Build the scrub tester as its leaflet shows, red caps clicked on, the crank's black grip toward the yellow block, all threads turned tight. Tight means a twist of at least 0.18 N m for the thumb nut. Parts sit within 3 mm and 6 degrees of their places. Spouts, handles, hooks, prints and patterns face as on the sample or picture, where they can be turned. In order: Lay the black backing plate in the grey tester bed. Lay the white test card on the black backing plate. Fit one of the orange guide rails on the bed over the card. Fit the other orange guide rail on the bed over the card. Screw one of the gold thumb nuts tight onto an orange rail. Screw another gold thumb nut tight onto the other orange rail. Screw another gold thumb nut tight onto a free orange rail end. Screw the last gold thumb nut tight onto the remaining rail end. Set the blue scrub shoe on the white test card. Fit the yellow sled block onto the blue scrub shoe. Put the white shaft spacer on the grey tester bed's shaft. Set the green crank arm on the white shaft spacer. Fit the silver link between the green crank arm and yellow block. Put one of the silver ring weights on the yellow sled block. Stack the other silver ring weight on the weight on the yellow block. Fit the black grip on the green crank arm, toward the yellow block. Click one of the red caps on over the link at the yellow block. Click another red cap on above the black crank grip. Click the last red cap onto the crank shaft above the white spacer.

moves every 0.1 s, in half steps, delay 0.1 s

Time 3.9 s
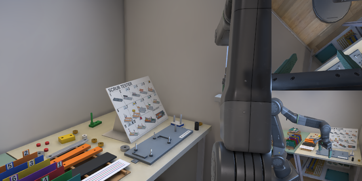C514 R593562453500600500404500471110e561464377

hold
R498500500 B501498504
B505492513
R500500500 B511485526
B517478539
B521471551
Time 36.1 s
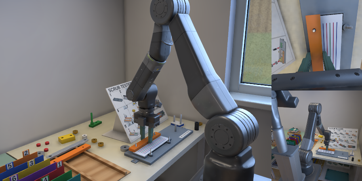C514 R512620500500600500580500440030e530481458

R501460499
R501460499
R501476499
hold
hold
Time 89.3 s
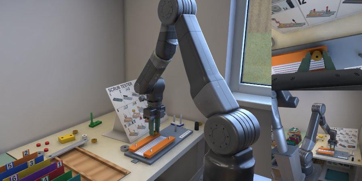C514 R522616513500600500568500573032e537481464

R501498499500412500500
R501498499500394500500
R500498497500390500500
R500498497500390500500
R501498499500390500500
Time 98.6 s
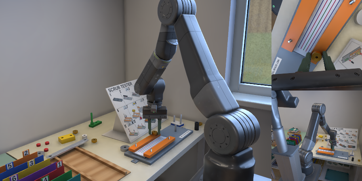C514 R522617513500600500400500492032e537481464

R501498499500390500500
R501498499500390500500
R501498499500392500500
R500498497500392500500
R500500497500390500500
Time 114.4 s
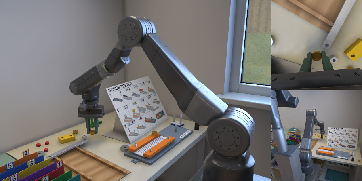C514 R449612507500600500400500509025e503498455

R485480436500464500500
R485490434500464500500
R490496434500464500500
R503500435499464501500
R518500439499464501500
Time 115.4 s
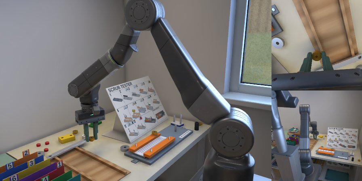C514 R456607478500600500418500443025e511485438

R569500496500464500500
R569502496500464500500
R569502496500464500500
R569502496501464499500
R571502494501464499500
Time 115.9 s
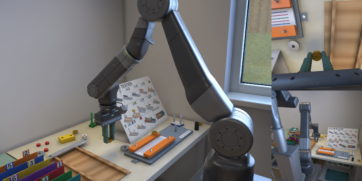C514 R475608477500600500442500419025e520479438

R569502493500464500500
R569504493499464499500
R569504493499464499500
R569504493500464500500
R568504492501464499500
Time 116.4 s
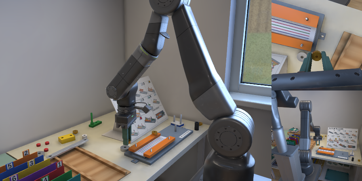C514 R493610475500600500473500404025e529474437

R568506492501464499500
R565506492500466500500
R559506492500470500500
R548504492500476500500
R537502494500482500500
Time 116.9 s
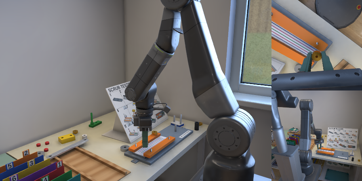C514 R511611473500600500506500400025e536471437

R521502496
R507500499
hold
hold
hold
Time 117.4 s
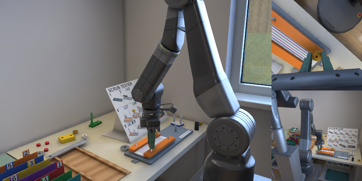C514 R516612472500600500513500401025e538471437

hold
hold
R500500500
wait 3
R500502500
R500506500
R500508500
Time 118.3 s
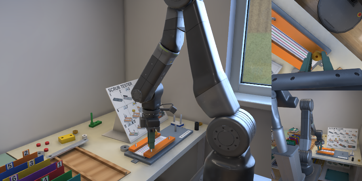C514 R516612473500600500513500401025e538471437

R501508499
R501506499
R501506499
R501508499
R500510500
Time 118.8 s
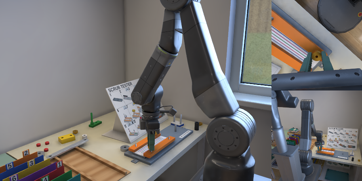C514 R516614473500600500513500401025e535472439

R500508500
hold
hold
R501502499500544500500
R501502499500590500500
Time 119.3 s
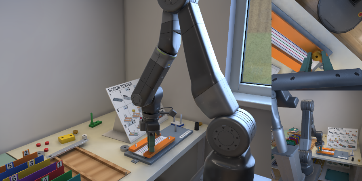C514 R516616473500600500513500401025e534473440

R501502499500608500500
R501502499500610500500
R501502499501610499500
R501502499501610499500
R500502497500610500500
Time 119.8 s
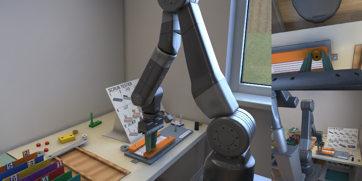C514 R516616473500600500428500431025e534473440

R500502497500610500500
R500502497501608499500
R500502497501608499500
R500500497501610499500
R499500499500610500500
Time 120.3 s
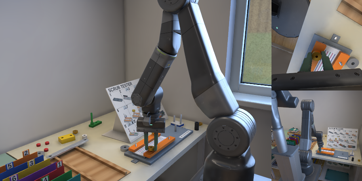C514 R516616473500600500403500525025e534473440

R499500499500610500500
R499500499501610499500
R499500499501610499500
R499500499500608500500
R499500499501608501500
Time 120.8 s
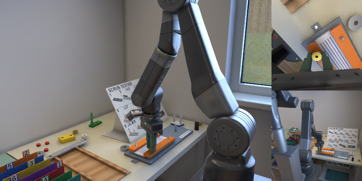C514 R516616473501600500471500596025e534473440

R499500499501602501500
R499500499501564501500
R499500499501524501500
hold
hold
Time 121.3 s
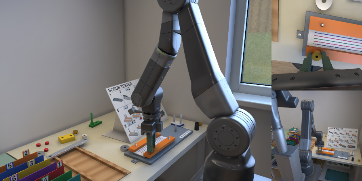C514 R516616473501600500539500592025e534473440

R499500499500500500510
R499500499500500500507
hold
R500500500
R500500500501492501500
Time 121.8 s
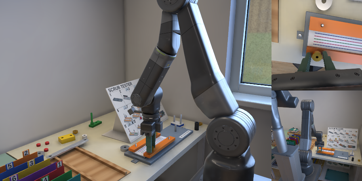C514 R516616472501600500539500592032e534473440

R500498500500454500500
R501496499500412500500
R503496500500394500500
R503498500500390500500
R501500499500390500500
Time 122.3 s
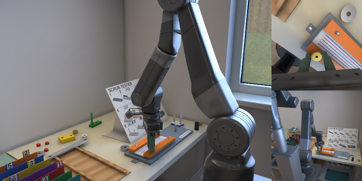C514 R516616473501600500475500597032e534473440

R501500499500390500500
R500500500499390499500
R500500500499390499500
R501500499497390500500
R501498499499390501500
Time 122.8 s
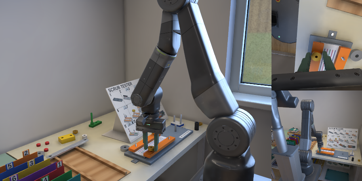C514 R516616473501600500404501527032e534473440

R500498500500390500500
R501500499500390500500
R501500499500390500500
R501500499500390500500
R500498500499390499500
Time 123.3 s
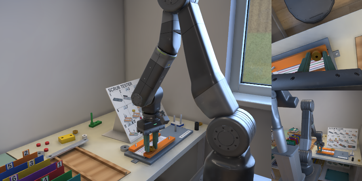C514 R516616473500600500428500431032e534473440

R500500500499390499500
R501500499500390500500
R501500499500390500500
R500498500500390500500
R500498500500390500500
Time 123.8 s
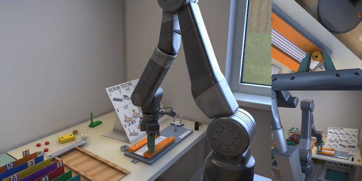C514 R516616473501600500523500403032e534473440

R501498499500390500500
R503500500500390500500
R503500500499390499500
R501500499499390499500
R499500499499388501500
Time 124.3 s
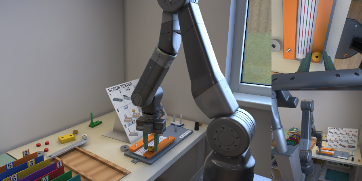C514 R516616473501600500596499471032e534473440

R500498500499388501500
R503498500500390500500
R501500499500398500500
R501500499500436500500
R500498500500478500500
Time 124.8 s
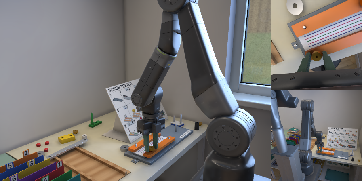C514 R516616473501600500577499563032e534473440

hold
R501500499500500500490
R501500499
hold
hold
hold
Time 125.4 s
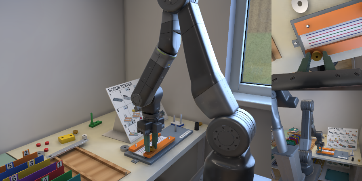C514 R516616473501600500575499567026e534473440

R500500500500500500493
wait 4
R500500500500548500500
R500500500500594500500
R500500500501608501500
R500500500501610501500
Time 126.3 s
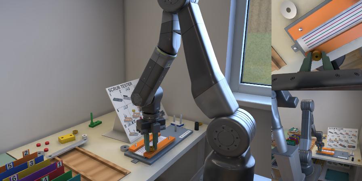C514 R516616473501600500593499537026e534473440

R500500500500610500500
R500500500501610499500
R500500500503610500500
R500500500503610500500
R500500500500610500500
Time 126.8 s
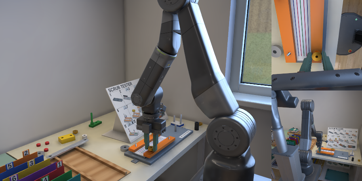C514 R516616473501600500579499439026e534473440

R500500500501610501500
R500500500503610500500
R500500500501610499500
R500500500501610499500
R500500500503610500500
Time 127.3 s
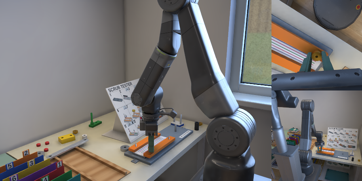C514 R516616473501600499487500401026e534473440

R500500500503610500500
R500500500501610499500
R500500500501610499500
R500500500501610499500
R500500500501610499500
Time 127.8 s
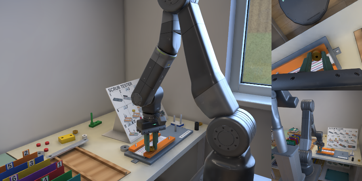C514 R516616473500600499408500461026e534473440

R500500500501610499500
R500500500501610499500
R500500500501610499500
R500500500500610497500
R500500500500610497500
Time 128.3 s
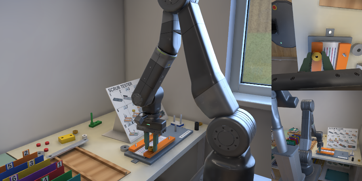C514 R516616473500600500420500560026e534473440

R500500500501610499500
R500500500500612500500
R500500500500612500500
R500500500501602499500
R500500500500564500500
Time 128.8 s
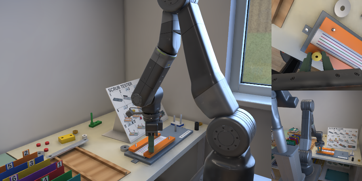C514 R516616473500600500512500599026e534473440

hold
hold
hold
R500500500500500500510
R500500500500500500506
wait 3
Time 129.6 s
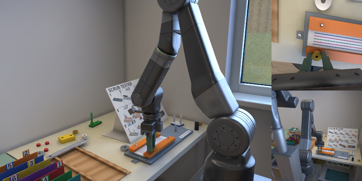C514 R516616473501600500539500592026e534473440

hold
R501498499500474500500
R501498499500430500500
R501500499500400500500
R501500499500392500500
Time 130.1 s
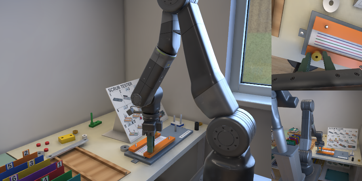C514 R516616473501600500516500599032e534473440

R501500499500390500500
R501498499500390500500
R501498499500390500500
R500500500499390499500
R500500500499390499500
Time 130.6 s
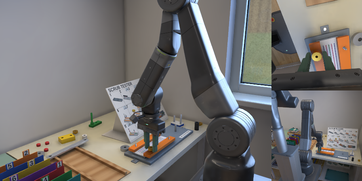C514 R516616473500600501423500564032e534473440

R501500499499390501500
R501498499499390501500
R501498499500390500500
R500500500500390500500
R500500500500390500500
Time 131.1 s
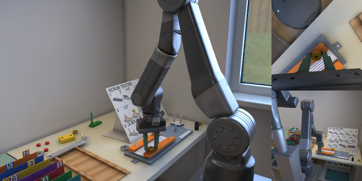C514 R516616473500600500406500466032e534473440

R501500499499390499500
R501498499499390499500
R500498500500390500500
R501500501500390500500
R501500499500390500500
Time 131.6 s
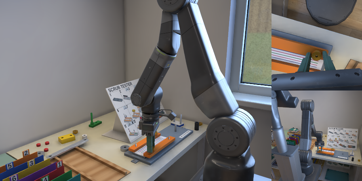C514 R516616473501600500482500402032e534473440

R501500499500390500500
R501498499500388500500
R501498499500390500500
R500500500500390500500
R500500500499390499500
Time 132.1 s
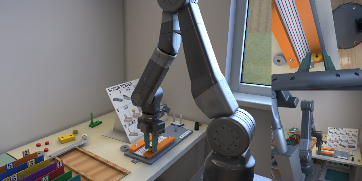C514 R516616473501600500576500435032e534473440

R501500499499390499500
R501498499499390501500
R501498499499390501500
R501500501500390500500
R500500500500414500500
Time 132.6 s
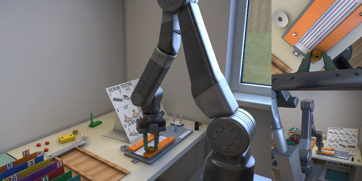C514 R516616473501600500595499533032e534473440

R501500499500458500500
hold
hold
R500498500500502500490
hold
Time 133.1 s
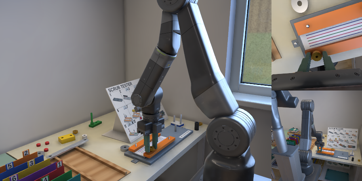C514 R516616473501600500575499566032e534473440

hold
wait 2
R501500499500500500495
hold
hold
R501500499500546500500
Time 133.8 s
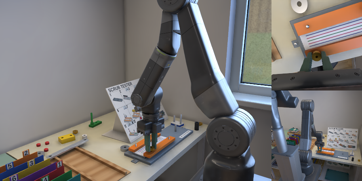C514 R516616473501600500575499566024e534473440

R501500499500592500500
R501500499500608500500
R501500499501610501500
R500500497501610501500
R500500497500610500500
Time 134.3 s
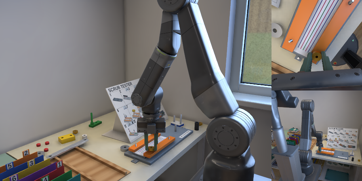C514 R516616473500600500599500486024e534473440

R500500497500610500500
R499500499500610500500
R499500499500610500500
R499500499500610500500
R499500499500610500500
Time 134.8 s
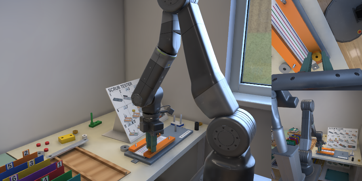C514 R516616473501600500538500408024e534473440

R499500499500610500500
R499500499501610499500
R499500499503610500500
R499500499501610501500
R500500500501610501500
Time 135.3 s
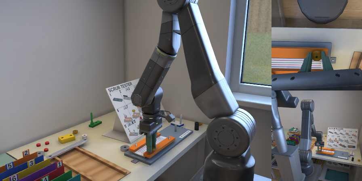C514 R516616472501600500440500420024e534473440

R500500500501610501500
R500500500503610500500
R500500500503610500500
R500500500501610499500
R500500500501610499500
